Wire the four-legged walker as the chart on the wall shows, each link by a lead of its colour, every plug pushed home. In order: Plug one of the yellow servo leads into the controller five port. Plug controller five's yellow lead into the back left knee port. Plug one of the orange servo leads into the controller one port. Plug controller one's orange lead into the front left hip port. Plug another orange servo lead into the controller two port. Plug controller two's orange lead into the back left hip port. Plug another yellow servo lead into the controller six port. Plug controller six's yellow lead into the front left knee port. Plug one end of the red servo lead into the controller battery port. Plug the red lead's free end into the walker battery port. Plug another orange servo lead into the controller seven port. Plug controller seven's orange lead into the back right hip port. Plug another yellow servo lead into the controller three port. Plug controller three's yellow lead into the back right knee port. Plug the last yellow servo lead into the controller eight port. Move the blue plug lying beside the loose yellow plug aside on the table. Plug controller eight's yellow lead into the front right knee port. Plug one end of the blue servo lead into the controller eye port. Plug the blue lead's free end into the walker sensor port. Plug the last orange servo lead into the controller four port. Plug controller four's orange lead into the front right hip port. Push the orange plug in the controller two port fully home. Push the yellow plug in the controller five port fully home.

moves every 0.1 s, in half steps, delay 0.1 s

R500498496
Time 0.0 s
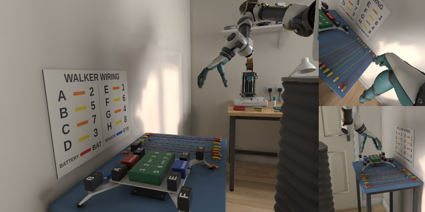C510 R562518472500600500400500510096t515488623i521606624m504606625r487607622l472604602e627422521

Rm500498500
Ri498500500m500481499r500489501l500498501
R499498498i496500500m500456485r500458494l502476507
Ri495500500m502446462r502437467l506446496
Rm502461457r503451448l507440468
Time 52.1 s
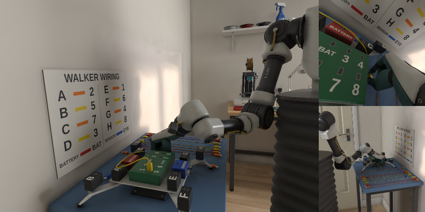C510 R495579409489599507418487555000t515536624i516555625m506544568r490540560l479540554e593546428

R503476503
R507454509m500500497r500501498l500501498
R511434515
R515420523502500501500
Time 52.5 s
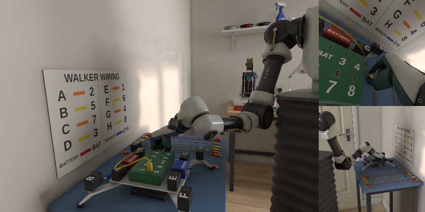C510 R496575410489599507418487555000t515536624i516555625m506544565r490541557l479540552e592546429

R520412527m500501498r500501499l500501499
R525414531504498501500
R528416534506498500500
R533422538508498501500
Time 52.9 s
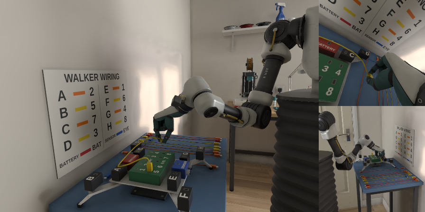C510 R500557416488599509417485554000t515536624i516555625m507545563r490542556l478542551e591546432

R536424541510496502500
R540434547514494503500
R546448554518494504500
R544484548521492506500
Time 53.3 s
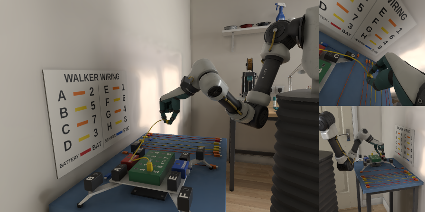C510 R506544424487598515416481551000t515536624i516555625m507545562r490542556l478542551e591546436

R533530532523490507500
R518568509521490506500
R505584491516494504500
R498588482511496504500
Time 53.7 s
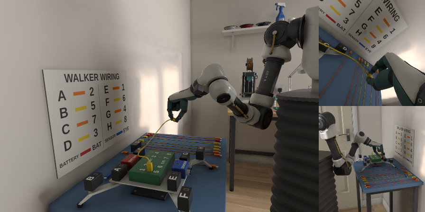C510 R512548432481594528414471542000t515536624i516555625m507545562r490542556l478542551e602550442

R495590479507496503500
R494584481506496502500
R496576483
R497562486
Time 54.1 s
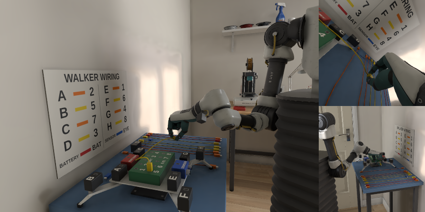C510 R511566429479592533414467538000t515536624i516555625m507545562r490542556l478542551e609552441

R499546491
R500530496
R501518496502500501500
R501508498
